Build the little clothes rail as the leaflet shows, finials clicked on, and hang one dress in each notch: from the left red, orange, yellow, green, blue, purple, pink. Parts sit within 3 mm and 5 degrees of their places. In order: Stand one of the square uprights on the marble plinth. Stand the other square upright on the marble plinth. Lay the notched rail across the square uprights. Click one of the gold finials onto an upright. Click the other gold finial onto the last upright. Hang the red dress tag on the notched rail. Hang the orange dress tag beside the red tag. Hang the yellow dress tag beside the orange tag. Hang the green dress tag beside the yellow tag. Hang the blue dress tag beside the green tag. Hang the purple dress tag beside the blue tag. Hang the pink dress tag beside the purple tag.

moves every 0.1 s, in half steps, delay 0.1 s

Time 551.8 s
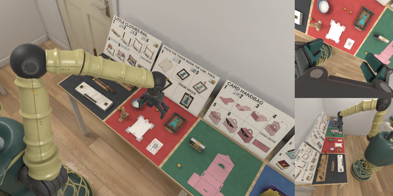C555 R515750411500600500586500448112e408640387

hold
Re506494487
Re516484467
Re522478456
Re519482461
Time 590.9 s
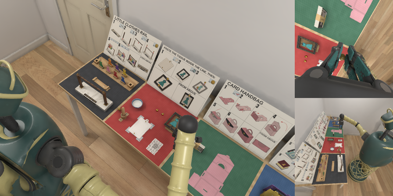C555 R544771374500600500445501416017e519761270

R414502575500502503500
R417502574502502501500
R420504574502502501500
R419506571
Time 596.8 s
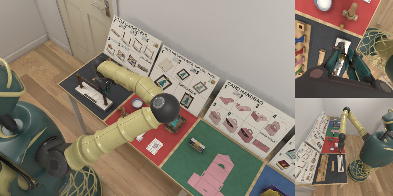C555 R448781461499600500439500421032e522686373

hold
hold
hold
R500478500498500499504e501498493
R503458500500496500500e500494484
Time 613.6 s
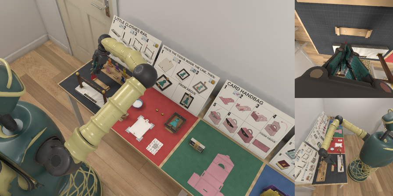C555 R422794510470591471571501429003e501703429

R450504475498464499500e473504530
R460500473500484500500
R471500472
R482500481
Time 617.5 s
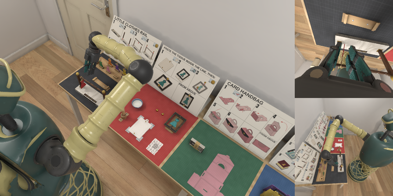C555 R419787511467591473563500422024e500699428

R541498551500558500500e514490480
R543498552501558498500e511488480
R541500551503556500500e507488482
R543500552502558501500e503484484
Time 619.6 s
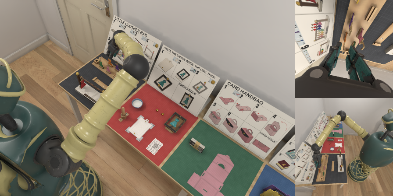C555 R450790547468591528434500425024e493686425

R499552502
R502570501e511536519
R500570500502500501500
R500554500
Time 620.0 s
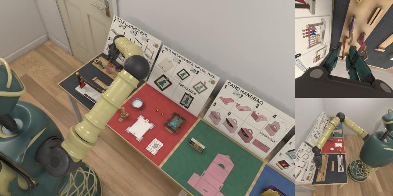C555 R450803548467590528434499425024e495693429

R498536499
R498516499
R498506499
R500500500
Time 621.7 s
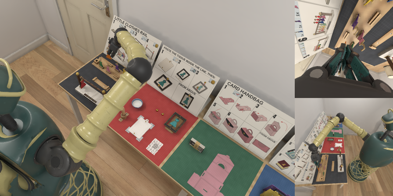C555 R450781547461590517461501408003e497693426

R479454462499448502500e519516492
R473480445499444502500e519516492
R464494433497442500500e516514493
R457504426498440499500e513514497
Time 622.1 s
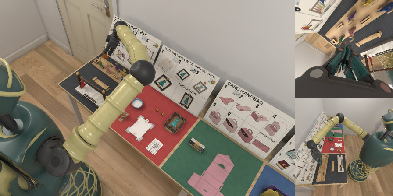C555 R444777537458591502497501400003e501695424

R457512426500440500500e510514500
R458524428497440500500e506516505
R455534428497440500500e504520511
R452544428497440500500e500522516
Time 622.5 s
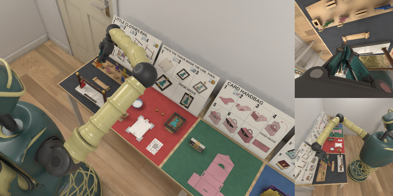C555 R434782521461591484541501409003e503698424

R454552430497440500500e496524520
R456552434500442500500e494522521
R459544439500448500500e492516519
R463528447498468499500e494508511
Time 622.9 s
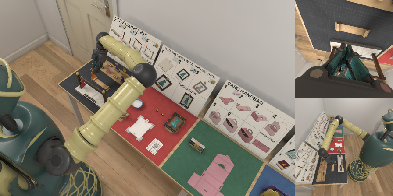C555 R425792507472591469575501434003e502702428

R470514458498488499500
R478506470
R485502480
R492500491499500502500
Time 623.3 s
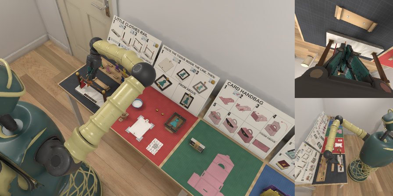C555 R420794500474591467579500438003e502701427

hold
hold
hold
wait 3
R491500492
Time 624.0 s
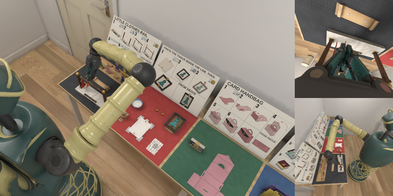C555 R419794499474591467579500438003e502701427

R484502485
R484502482
R487500484
R492502488e507504498
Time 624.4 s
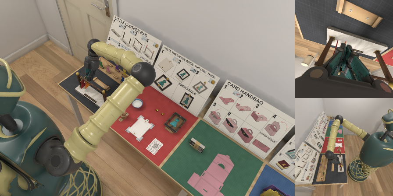C555 R416795496474591467579500438003e501700427

R495504493e506506499
R497508497
R497508497
R498508499
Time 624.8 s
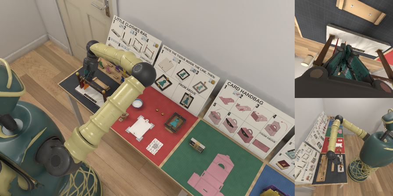C555 R415796495474591467579500438003e502701427

R500508500502500501500
hold
hold
hold
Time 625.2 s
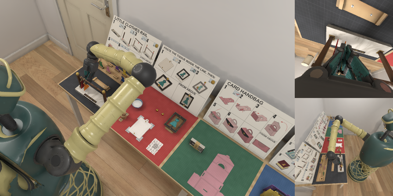C555 R415797495473591467579501438003e502702427

R500500500500500500510
R500500500500500500506
hold
hold
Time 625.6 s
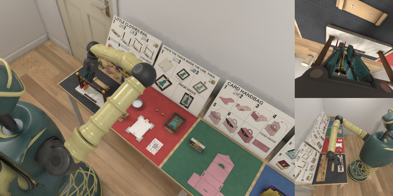C555 R415797495473591467579501438012e502702427

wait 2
R507482511
R518462522500502500512
R535458530500512500500e508494486
R546464535500524500500e516494477
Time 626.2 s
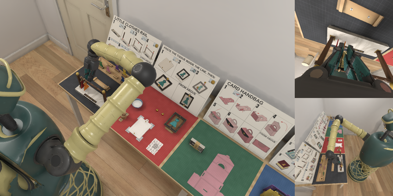C555 R419791499472591468576501435024e503700425

R560478533500540500500e525494466
R563490530500552500500e531494458
R569496530500558500500e532494454
R570498528500558500500e529492454
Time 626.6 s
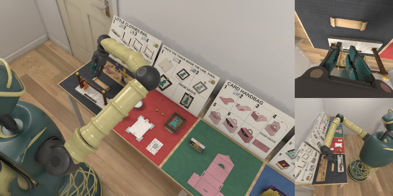C555 R434788506462590480548501412024e509698417

R569498530500558500500e526490454
R569498530500558500500e521488458
R570498528501558498500e517486460
R571498529501558498500e513484462
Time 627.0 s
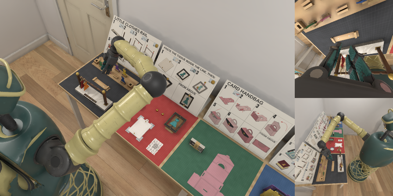C555 R447788512457590495511500401024e514696407

R569496530500558500500e509482466
R569498530500558500500e505480471
R570498531501558498500e500474474
R570498528501556498500e495472478
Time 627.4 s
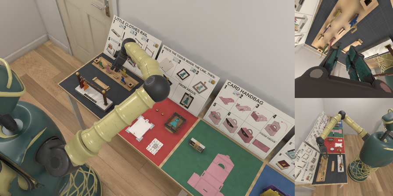C555 R463787518459590514467499405024e515692401

R564500526501554498500e490472484
R552506521500548497500e486474492
R533510514500528497500e490484500
R513516506e496498505
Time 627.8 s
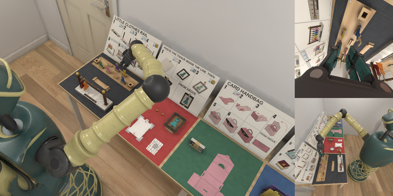C555 R476788523467590527435499424024e513688399

R503512503e499502504
R500504500500500500500e499500502
hold
hold
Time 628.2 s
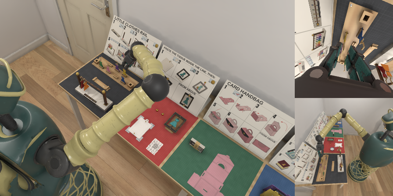C555 R477790524468590528434499425024e513688399

hold
hold
hold
R499524502
R500550503
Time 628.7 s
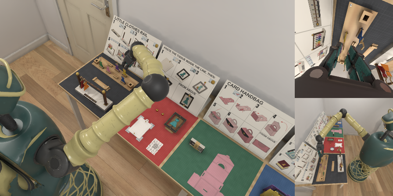C555 R477790524468590528434500425024e513688400

R502570501e509532520
R500570500e511534519
R500554500
R499534502
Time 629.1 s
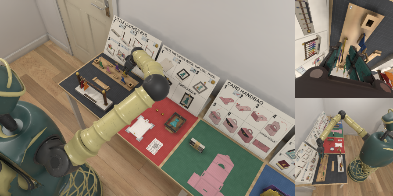C555 R477805524467590527434499425024e515695404

R497516500
hold
R501498498
R501500498500498500476
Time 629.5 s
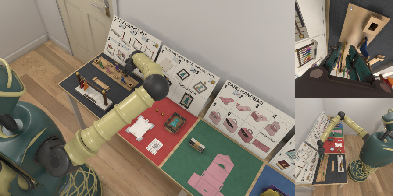C555 R477808524468590528434499425024e515696405

R500500500
hold
hold
hold
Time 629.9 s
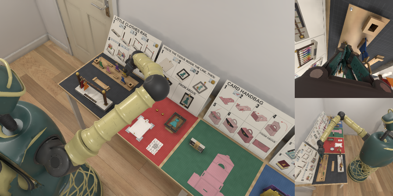C555 R477808524467590527435499424003e515696405

hold
R495478503
R491454508500498500500
R495430506501486498500e501488486
R502414504500470500500e512502482
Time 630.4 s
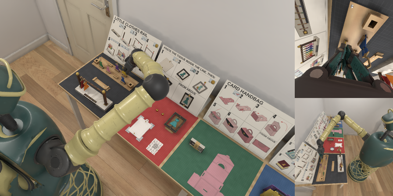C555 R476802525467590527436500423003e514693404

R504406501499462502500e511506486
R498406499499456502500e505504494
R478426490500452500500e502504501
R458452479500448500500e500508510
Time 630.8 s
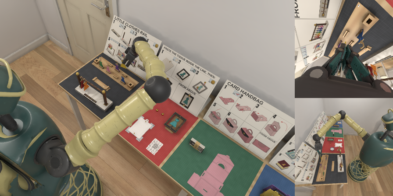C555 R476781525461590517462500408003e516694401

R441480468499444502500e496510517
R428496462497440500500e494512523
R420506459498440499500e493514528
R419514458500440500500
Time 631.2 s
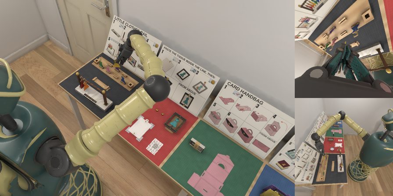C555 R463777518458591499503501400003e515696405

R419524458499440502500
R419534460499440502500
R420544462497440500500e480522548
R422550460498442499500e480528551
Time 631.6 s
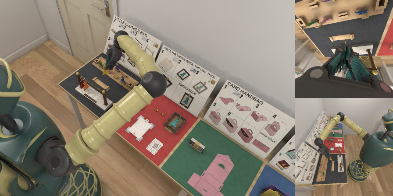C555 R443784508464591479552501415003e511699414

R426550461500446500500
R435542463500452500500
R449528464500470500500
R461514466499488502500e497504507
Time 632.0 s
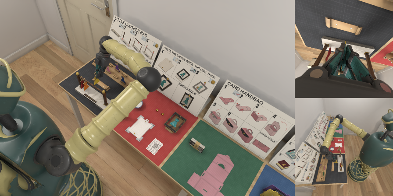C555 R430793500473591468577500436003e506701423

R476504473e504502498
R485502480500500500500e503500497
R490500490e500498497
hold
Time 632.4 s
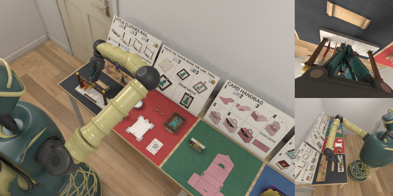C555 R425794495474591467579500438003e506701422

hold
hold
hold
hold
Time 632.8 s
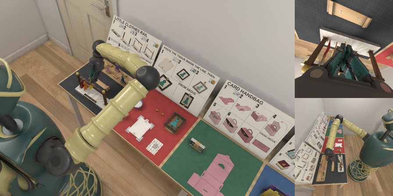C555 R425794495474591467579500438003e506701422

hold
R495500493
R488500486500498500500
R485500483
R485500483
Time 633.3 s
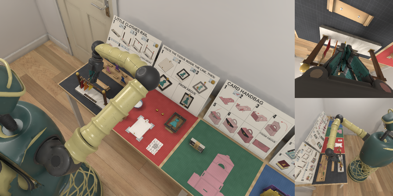C555 R422795492474591467579500439003e506700422

R489502488
R495504493
R498506496
R498508499
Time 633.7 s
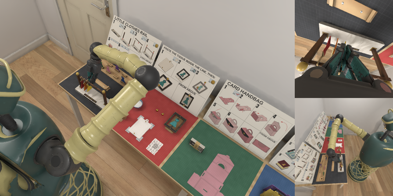C555 R421796491474591467579501439003e506700422

R498508499
R498508499
hold
hold
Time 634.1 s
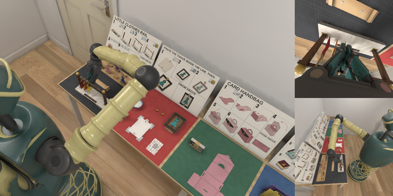C555 R421797491474591467579501439003e506700422

hold
R500500500500500500510
R500500500500500500506
hold
hold
